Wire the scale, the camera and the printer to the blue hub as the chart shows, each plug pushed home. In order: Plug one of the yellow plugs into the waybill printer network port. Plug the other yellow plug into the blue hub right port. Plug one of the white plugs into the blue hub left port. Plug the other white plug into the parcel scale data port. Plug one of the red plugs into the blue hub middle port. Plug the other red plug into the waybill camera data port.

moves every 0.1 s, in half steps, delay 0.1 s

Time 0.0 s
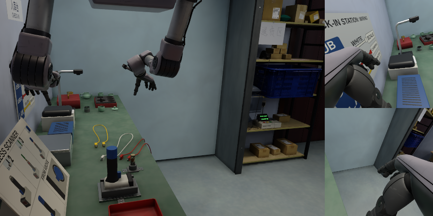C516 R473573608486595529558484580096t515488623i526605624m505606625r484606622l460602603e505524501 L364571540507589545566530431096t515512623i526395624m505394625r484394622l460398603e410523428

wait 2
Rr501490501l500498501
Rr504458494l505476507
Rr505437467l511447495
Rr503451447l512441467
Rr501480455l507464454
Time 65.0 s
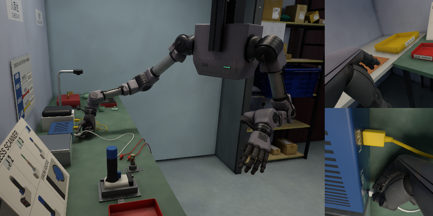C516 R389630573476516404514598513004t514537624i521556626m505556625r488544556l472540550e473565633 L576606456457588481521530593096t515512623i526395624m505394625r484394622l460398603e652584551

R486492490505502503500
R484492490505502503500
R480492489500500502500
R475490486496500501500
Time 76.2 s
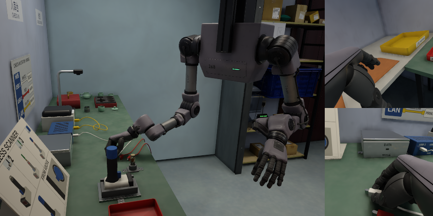C516 R445636522477584450403487523005t515537624i521556626m505557625r489540563l473537557e542594593 L582605437457588481521530593096t515512623i526395624m505394625r484394622l460398603e658584532

R500490500498500498500t505535482i498478490m500484491r500500497l500500498
R498472500493504495500t506534483i498479490r500500497l500500498
R495452505486508490500t505528487i499482492m500487493r500500497l500500498
R489440508480510487500r500501497l500501498
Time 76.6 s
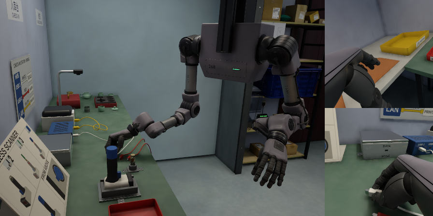C516 R445630522479582446404493526005t514536624i521556626m505557625r489540560l473537554e541594594 L582605437457588481521530593096t515512623i526395624m505394625r484394622l460398603e658584532

R486442511477510486500m500488494r500501497l500501498
R488452510479510485500l500501498
R491466508486508488500
R494482503491504493500r500501499l500501499
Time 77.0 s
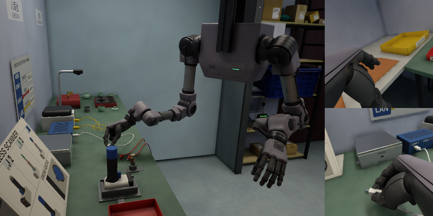C516 R442620524483575436406507533005t515536624i521556626m505557625r488541557l473539552e537593599 L582605437457588481521530593096t515512623i526395624m505394625r484394622l460398603e658584532

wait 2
Rr500501500l500501499
hold
R498498502500502498500
R494498503495504493500
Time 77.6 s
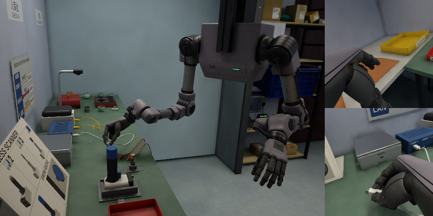C516 R442619524483574435406508534005t515536624i521556626m505557625r488543556l472540551e536593599 L582605437457588481521530593096t515512623i526395624m505394625r484394622l460398603e658584532

R491496506490508488500
R486494511487514480500
R484494511484516474500
R482492511481516473500t505531486i498481492m500487494
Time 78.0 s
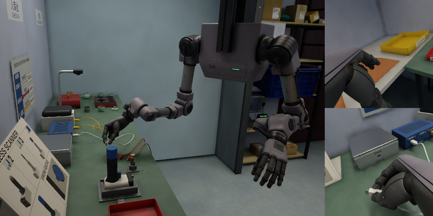C516 R440618525486570430411522540005t515536624i521556626m505557625r488543556l472540551e529592603 L582605437457588481521530593096t515512623i526395624m505394625r484394622l460398603e658584532

R480492513481516473500t505529487i498482492m500488494
R482496513481518473500
R484498513481518473500t506532485i498479491m500486493
R484498511481516473500t505529487i498481492m500488494
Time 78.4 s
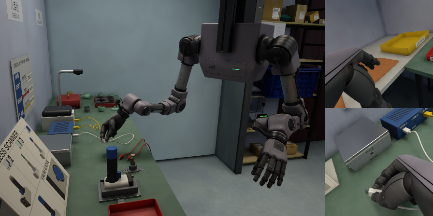C516 R436616528490561421424546545005t515536624i521556626m505557625r488543556l472540551e520589609 L582605437457588481521530593096t515512623i526395624m505394625r484394622l460398603e658584532

R482498513481516473500
R482500513481516473500
R484502513481516473500
R484502513484516474500t505532485i498479491m500486493
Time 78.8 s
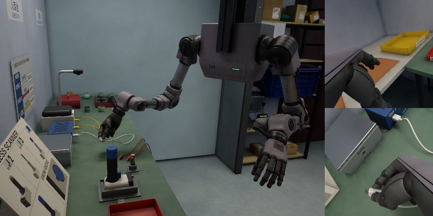C516 R432616530491551414441567546005t515536624i521556626m505557625r488543556l472540551e510584617 L582605437457588481521530593096t515512623i526395624m505394625r484394622l460398603e658584532

R484504513484518474500t506536481i498477489m500484491
R482506513481518473500t505532485i498479491m500486493
R484508511481516473500t505529487i498481492m500488494
R484508511481516473500t505530486i498480491m500487493
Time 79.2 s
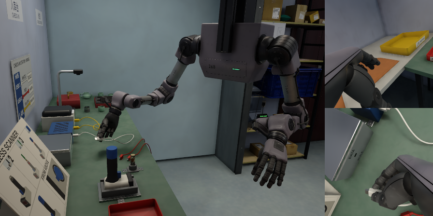C516 R428617533488539409465584541005t515536624i521556626m505557625r488543556l472540551e503579623 L582605437457588481521530593096t515512623i526395624m505394625r484394622l460398603e658584532

R484510511481516473500t505529487i498481492m500488494
R484510513481516473500t505530486i498480491m500487493
R484512513481518473500t506534483i498478490m500485492
R484514513481518473500t507537480i498476488m500484491
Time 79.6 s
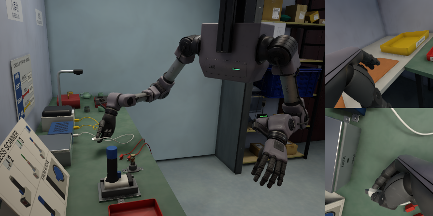C516 R425618535484530406485594532005t515536624i521556626m505557625r488543556l472540551e498573627 L582605437457588481521530593096t515512623i526395624m505394625r484394622l460398603e658584532

R483516509482516475500t506536481i498477489
R477522508481516473500t505530486i498480491m500487494r500500499
R470528505484514476500t505528487i498481492m500488494
R464532500489510484500t505530486i498480491
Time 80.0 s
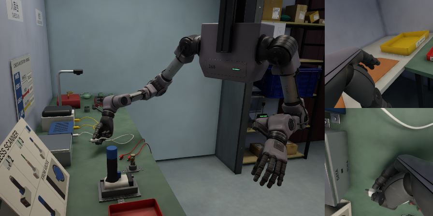C516 R420622537476520405508598519005t515536624i521556626m505557625r488543556l472540551e494571626 L582605437457588481521530593096t515512623i526395624m505394625r484394622l460398603e658584532

R469530495494506491500t505529487i498481492
R481518493t505531486i498480491m500487493
R491510497t505529487m500488494
R496504501i498481491
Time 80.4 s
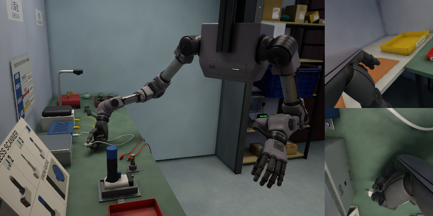C516 R415627536474517405514598514005t515536624i521556626m505557625r488543555l472540551e492574620 L582605437457588481521530593096t515512623i526395624m505394625r484394622l460398603e658584532

hold
hold
hold
R489502496498500500500
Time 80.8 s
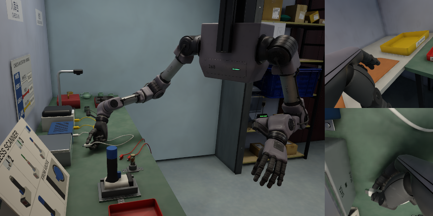C516 R414628536474518405514598514005t515536624i521556626m505557625r488543555l472540551e492574620 L582605437457588481521530593096t515512623i526395624m505394625r484394622l460398603e658584532

R476506492
R462510490498500500500
R458512489498500500500
R464508490t505530486i498480491
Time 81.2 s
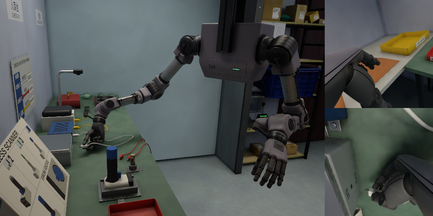C516 R408629534474516405514598513005t515536624i521556626m505557625r488543555l472540551e488574612 L582605437457588481521530593096t515512623i526395624m505394625r484394622l460398603e658584532

R472502492t506534483i498478490m500486492
R481500495500502500500t506533484i498479490
R487500496t505528487i498481492m500488494
R493500495
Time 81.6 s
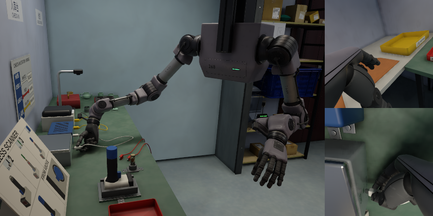C516 R403630533473515405514598512005t515536624i521556626m505557625r488543555l472540551e486574607 L582605437457588481521530593096t515512623i526395624m505394625r484394622l460398603e658584532

R493498497m500489495
R491496495500500500500
R489496494t505532484i498479490m500487493
R489496494t506535482i498477489m500485492
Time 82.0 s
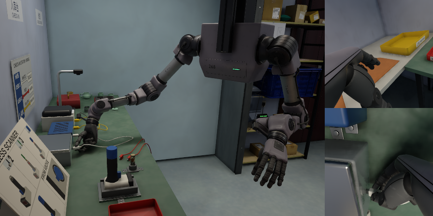C516 R402630532474516405514598512005t515536624i521556626m505557625r488543555l472540551e485574606 L582605437457588481521530593096t515512623i526395624m505394625r484394622l460398603e658584532

Rt507538479i498475488m500483491
R491494495
hold
hold
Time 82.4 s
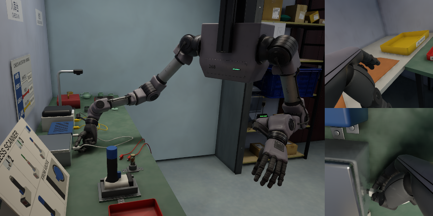C516 R402630532474516405514598512004t514537624i521556626m505557625r488543555l472540551e485574605 L582606437457588481521530593096t515512623i526395624m505394625r484394622l460398603e658584532

R489494494502500502500
R487492492505500503500
R486492490507502503500
R484492490
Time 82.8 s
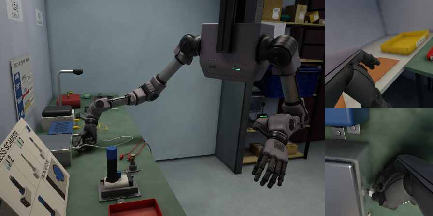C516 R401630532474518405514598515004t514537624i521556626m505557625r488543555l472540551e484574605 L582606437457588481521530593096t515512623i526395624m505394625r484394622l460398603e658584532

R480490487
R475490486496500503500
R473488484t507538479i498476488m500482489
R473486484
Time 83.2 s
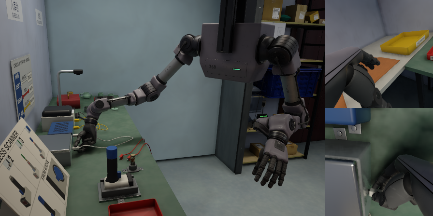C516 R400630532474519405514598515004t514538624i521556626m505557625r488543555l472540551e483573602 L583606437457588481521530593096t515512623i526395624m505394625r484394622l460398603e658584532

R479486485
hold
hold
R488490490
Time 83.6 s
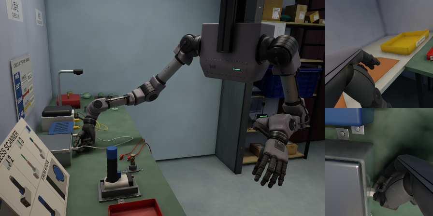C516 R400630531474519405514598516004t512539623i521557626m505559625r488543555l472540551e483573602 L583606437457588481521530593096t515512623i526395624m505394625r484394622l460398603e658584532

R495494493
R500498498
R504502501498500500500
hold
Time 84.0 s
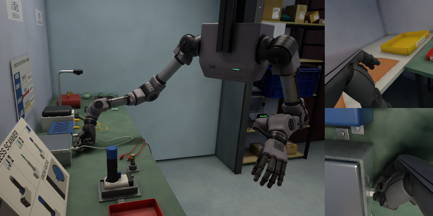C516 R400630532474518405513598515004t513538623i521557626m505559625r488543555l472540551e484574604 L582605437457588481521530593096t515512623i526395624m505394625r484394622l460398603e658584532

R504502499t506531485i498479491m500484492
Rt505526488i498481492m500486493
Rt505529487i498480492m500485493
Rt504524490i499484494m500488494
R500502500t501508497i500495498m500496498
R496502499t500500499i500501500m500501500
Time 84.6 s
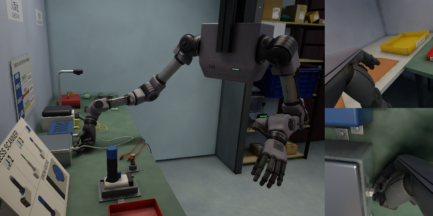C516 R400630532474518405513598515006t513537624i521557627m505559625r488543555l472540551e484574604 L582605437457588481521530593096t515512623i526395624m505394625r484394622l460398603e658584532

R495500497506500499500
R496498499514500500500t501500500i500501500m500501500
R498498502518500501500i500501500m500502500
R499496508518500501500t501498500i500503500m500503500
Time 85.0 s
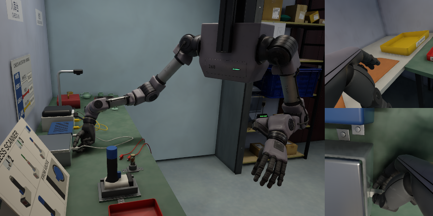C516 R399630532474526407514596523010t513535624i521559627m505560626r488543555l472540551e484574602 L582605437457588481521530593096t515512623i526395624m505394625r484394622l460398603e658584532

R505496517512500500500t501496500i501506499m500505499r500499503l500499502
R511494527t502495500r500497506l500499504
R520490533t501497501i500502499m500501500r500498508l500499504
R529482530m500499501r500499506l500499505
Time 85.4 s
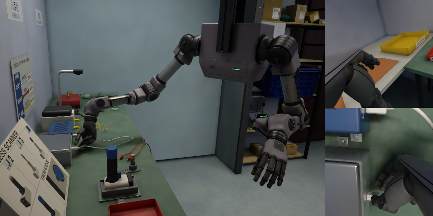C516 R402629537474532409514595529019t515530624i522564626m505565625r489540561l473539554e485574608 L582605437457588481521530593096t515512623i526395624m505394625r484394622l460398603e658584532

R538472524t500501500m500498500r500500504l500499504
R542462521r500500503l500499504
R544454519
R539452514
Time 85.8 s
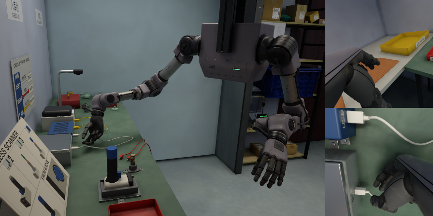C516 R411621542473532409514595529017t515531624i522563625m505563625r489540566l473538559e488569624 L582605437457588481521530593096t515512623i526395624m505394625r484394622l460398603e658584532

R530462509
R519476505
R508488501
R502496500
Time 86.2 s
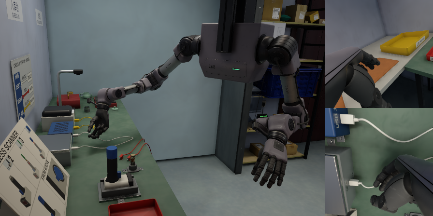C516 R415615543474531409514595529017t515531624i522563625m505563625r489540566l473538560e488563631 L582605437457588481521530593096t515512623i526395624m505394625r484394622l460398603e658584532

hold
hold
R504500499503498504500t500498500i500501500m500501500
R512498498506494509500
R522500496511488518500
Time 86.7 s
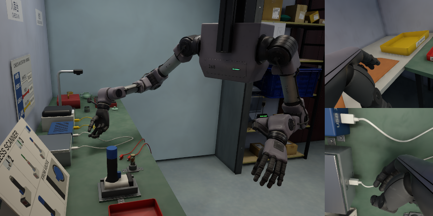C516 R416615543474532409512595530018t515530624i522564625m505563625r489540566l473538560e488563632 L582605437457588481521530593096t515512623i526395624m505394625r484394622l460398603e658584532

R530498495516484524500
R531496493516482526500
R531496493517482528500
R532498495517482528500
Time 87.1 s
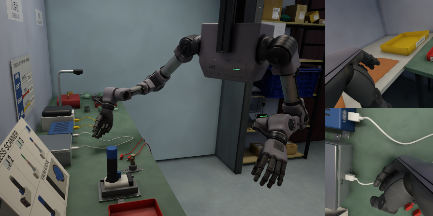C516 R422614542479538410491591541020t515529624i522564625m505564625r489540566l473538560e494568633 L582605437457588481521530593096t515512623i526395624m505394625r484394622l460398603e658584532

R534500494519482527500
R533500492517482528500
R533500492517482528500
R534502494517482528500
